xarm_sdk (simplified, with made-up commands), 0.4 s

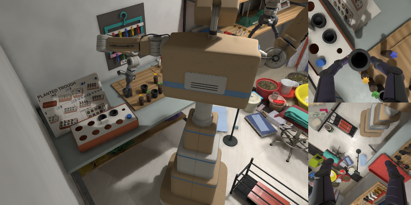R 291 -250 528, 0 0 -100, 0 100 0, 126, tips 0 -74 146, 0 74 147. L 101 543 170, -9 30 -95, 95 30 0, 51, tips 0 33 146, 0 -34 146. Base. Camera -996 -69 1127, 70 27 -66, 31 -95 -5
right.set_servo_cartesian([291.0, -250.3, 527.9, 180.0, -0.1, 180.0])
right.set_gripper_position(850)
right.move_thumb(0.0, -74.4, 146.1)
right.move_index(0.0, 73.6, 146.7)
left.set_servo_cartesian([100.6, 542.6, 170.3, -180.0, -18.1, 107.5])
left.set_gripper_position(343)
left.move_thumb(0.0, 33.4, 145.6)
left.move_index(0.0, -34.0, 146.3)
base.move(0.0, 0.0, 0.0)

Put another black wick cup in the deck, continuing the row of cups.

right.set_servo_cartesian([291.5, -250.5, 527.6, 179.9, -0.1, 179.9])
left.set_servo_cartesian([25.0, 586.8, 166.2, -179.9, -18.2, 125.2])
left.set_gripper_position(245)
left.move_thumb(0.0, 20.5, 142.8)
left.move_index(0.0, -14.0, 141.5)
